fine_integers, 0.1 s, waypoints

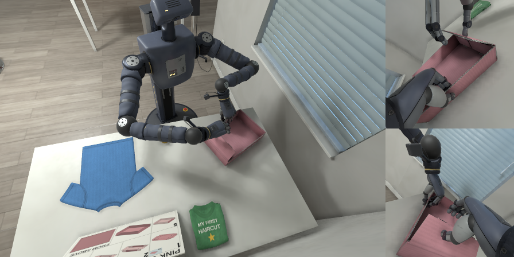R 556 -4 903, 0 40 -92, 0 92 40, 46, tips 14 17 125, 21 78 125, 4 78 125, -12 79 122, -27 81 109. L 483 105 823, 3 0 -100, -100 9 -3, 0, tips 15 -41 124, 19 -53 124, 4 -52 125, -12 -49 121, -27 -49 109. Base. Camera 856 -403 1677, -42 32 -85, 54 84 5
55618,-433,90348,-29,30726,6424,4579,1411,1723,12458,2116,7805,12542,439,7800,12514,-1212,7863,12168,-2724,8104,10934,48262,10488,82315,-21050,23073,-304,0,1474,-4098,12371,1874,-5344,12441,388,-5159,12460,-1182,-4905,12068,-2713,-4923,10856,0,0,0

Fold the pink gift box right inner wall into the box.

55836,-1328,90433,64,30736,6503,4227,1253,2082,12434,2113,7824,12544,436,7738,12467,-1215,7844,12165,-2717,8089,10935,48206,10565,81516,-21118,23127,-107,0,1521,-6868,11044,1963,-3623,11714,459,-4407,12083,-1121,-4516,11885,-2706,-4914,10851,4,1,7
